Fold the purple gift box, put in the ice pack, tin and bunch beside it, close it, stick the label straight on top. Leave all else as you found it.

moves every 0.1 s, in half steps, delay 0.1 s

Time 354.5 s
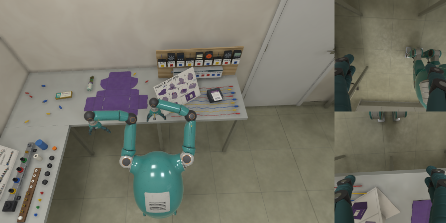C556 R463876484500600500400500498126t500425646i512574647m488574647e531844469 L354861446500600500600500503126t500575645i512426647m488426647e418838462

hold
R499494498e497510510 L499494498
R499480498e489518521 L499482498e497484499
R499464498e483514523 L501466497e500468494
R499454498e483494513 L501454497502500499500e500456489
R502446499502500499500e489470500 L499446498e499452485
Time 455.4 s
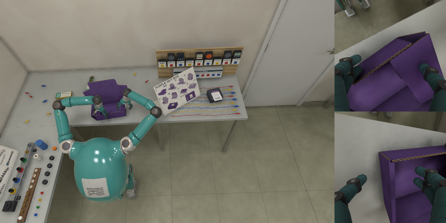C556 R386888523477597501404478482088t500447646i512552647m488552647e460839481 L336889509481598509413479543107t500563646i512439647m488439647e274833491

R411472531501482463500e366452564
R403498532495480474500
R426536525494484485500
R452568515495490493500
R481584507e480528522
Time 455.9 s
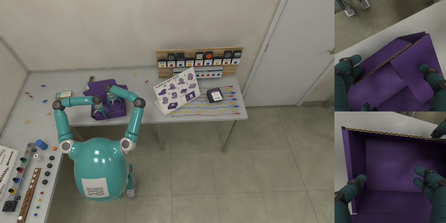C556 R366891529500600497405499468087t500447646i512552647m488552647e431836495 L336889509481598509412479543107t500563646i512439647m488438647e274833491

R494584502500500500500 L498518505
R500570500 L498510505
R500554500 L495502504495504491500
R499542503 L478498498500510500500
R500534500 L460496491509518512500
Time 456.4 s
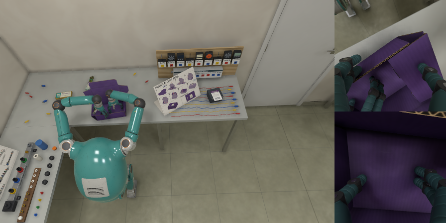C556 R365906529500600498405499468088t500446646i512551647m488551646e432841498 L335888509480598510414478546103t500559647i512439647m488438647e273833491

R503534501t500501500 L448494485511524517500
L441494484511526517500t500499500
Rt500502500i500501500 L431496485505528509500t500501500
R503534501t500503501 L425498487498530501500t500502499
Rm500502501 L422502490489534493500t500504499
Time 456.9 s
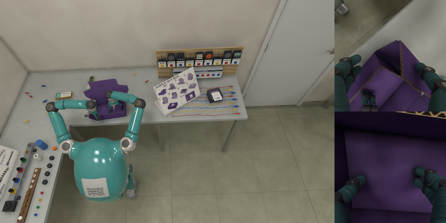C556 R365906529499600499405499468088t500446645i512551646m488551646e432842498 L317886504474594524431465563102t500558647i512439647m488438647e258832484

Ri500501501 L426506495483542489500t500504499
L436506506480548486500t500503499e409534444
Rt500504501 L450506514477552485500t500502499e428530450
L456506518475554486500
Ri500502501 L459506522474554486500
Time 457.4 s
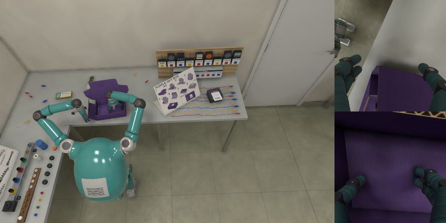C556 R365906529499600499405499468088t500446645i512551646m488551646e432842498 L301888505495599512464486592106t500562646i512439647m488438647e236841470

Rt500504501m500503501 L464510530475552486500
Rt500505501 L473512542478546487500
L488514549485530493500
Rm500503501 L501514549
L504510533499504503500
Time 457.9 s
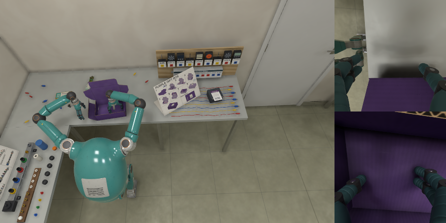C556 R365906529499600499405499468088t500447645i512552647m488551647e432842498 L296890514505600495496505600106t500562645i512439647m488438647e235847473

hold
Rt500505502
hold
Rm500503501
hold
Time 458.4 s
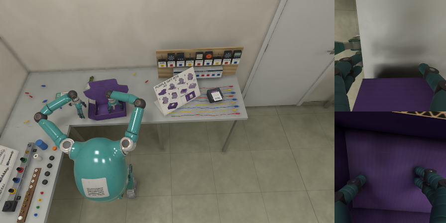C556 R365906529500600499405499468088t500447646i512552647m488551647e432841498 L296891515504600496496504600106t500562645i512439647m488438647e236847474

hold
L500502506
Rt500505501i500501500
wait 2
Rt500506500 Lt500495500i500508500m500507500
R501536502 Li500510500m500511500
Lt500495500i500504500
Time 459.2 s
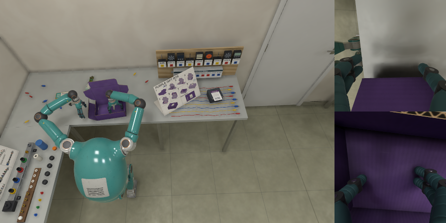C556 R365906529499600499405499468088t500447646i512552647m488552647e432842498 L296891516504600496496504600097t500559645i512445647m488444647e236847474

Li500504500m500504500
Lm500502500
Lt500498500
Lt500496500
Li500502500m500502500
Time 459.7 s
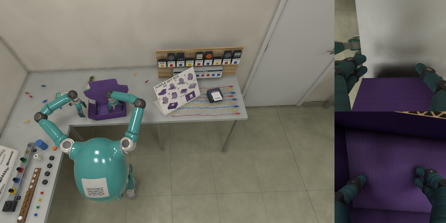C556 R365906529499600499405499468088t500447645i512552647m488552647e432842498 L297891516504600496496504600089t500555645i512449647m488449647e236847474

Rm500503500 Lt500489501i500509500m500508500
Lt500497500i500502500m500502500
L508512505500500496500t500501500i500498500m500498500
L524530506501498491500
R502536499i500499500 L536530506500498487500t500502500
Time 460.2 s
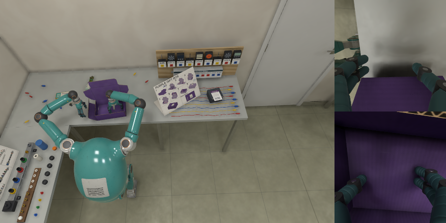C556 R365906529499600499405499468088t500447645i512552646m488552646e432842498 L299893516508600497496504600084t500552646i512450647m488450647e236848474

Rt500506501 L548512508499500485500e511502513
L555492512499500481500e516494513
L558480513500500477500
L548476514490500474500
Rm500502501 L528478517474504469500
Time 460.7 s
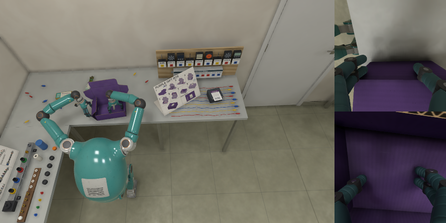C556 R365906529500600499405499468088t500447645i512552646m488552646e432842498 L313891518526596494497507600085t500552646i512449647m488449647e240849478

L511482517460500466500
L504484516453486466500t500500499
L506486515457470471500
Ri500498501m500502502 L511490513466456478500
L517494511478446491500
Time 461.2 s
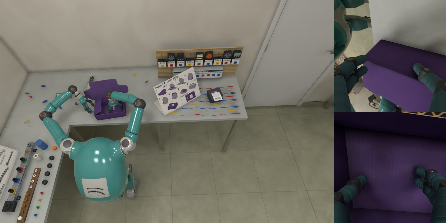C556 R365906529500600499405499468088t500447645i512552646m488552646e432842498 L317885520556577471485544589085t500551645i512449647m488449647e239855480

Rt500506502 L522498509488440507500t500501500
L526504507496442523500
L527510509501450536500
L527516509503458548500e540448517
L527524509505466554500
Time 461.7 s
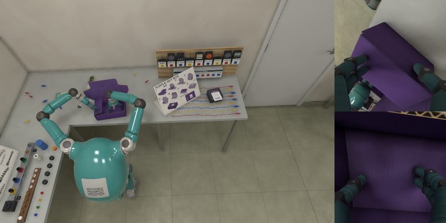C556 R365906529499600500405499468087t500447646i512552647m488551647e432842498 L323887522545589495435536567086t500552645i512448647m488449647e241846478

L522532507512480555500
Rt500507500 L511542502521498556500i500501500
L503538497522512547500
Rm500502500 L498526494518520532500i500502500
R502536499 L496516495511518517500
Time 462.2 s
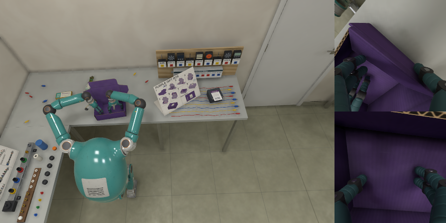C556 R365906529499600500405499468087t500448645i512552647m488552647e433842498 L325895522503599512428494569087t500553645i512448646m488449647e255838485

Ri500497500
Rt500506501 L498504501501502502500
hold
hold
Rm500501501 Lt500499501i500502501
Rt500506501 L498504505498490501500t500495500i500506500m500504499
